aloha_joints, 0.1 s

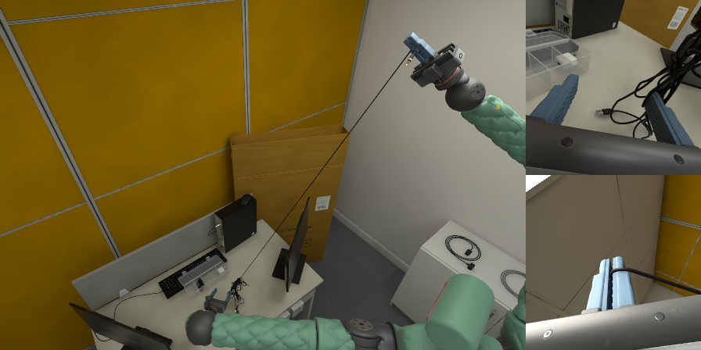R joints 148 12 -77 72 5 -5 25, 453 263 1503, 14 80 58, 48 46 -75, 2. L joints 51 95 -116 87 69 52 19, 457 864 131, 95 -16 -26, -16 -99 6, 78. Torso joints 827. Camera -384 524 1702, 77 11 -63, 14 -99 1
[0.896, 1.666, -2.017, 1.513, 1.201, 0.909, 0.326, 0.71, 2.579, 0.207, -1.350, 1.254, 0.081, -0.091, 0.443, 0.02, 0.827]

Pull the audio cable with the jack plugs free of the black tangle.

[0.896, 1.663, -2.018, 1.511, 1.212, 0.891, 0.305, 0.70, 2.595, 0.203, -1.360, 1.215, 0.085, -0.062, 0.444, 0.00, 0.827]
